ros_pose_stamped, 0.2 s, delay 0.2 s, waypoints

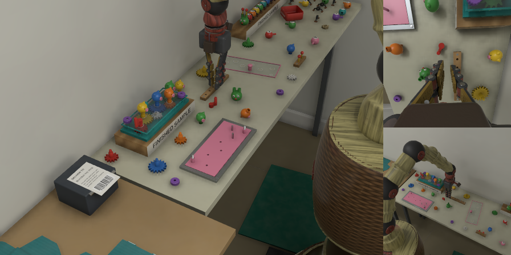R 566 -219 69, -1 1 -100, 97 -25 -2, 15. Base. Camera 247 1080 931, 23 -75 -62, -96 -28 -2
pose: {position: {x: 0.5662, y: -0.2186, z: 0.0688}, orientation: {x: -0.791, y: -0.611, z: 0.002, w: 0.008}}
gripper: {position: 0.0150}
base: {forward: 0.0000, left: 0.0000, turn_left: 0.000}

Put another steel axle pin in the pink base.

pose: {position: {x: 0.5861, y: -0.2583, z: 0.0551}, orientation: {x: -0.793, y: -0.609, z: 0.002, w: 0.005}}
base: {forward: -0.0001, left: 0.0006, turn_left: 0.000}
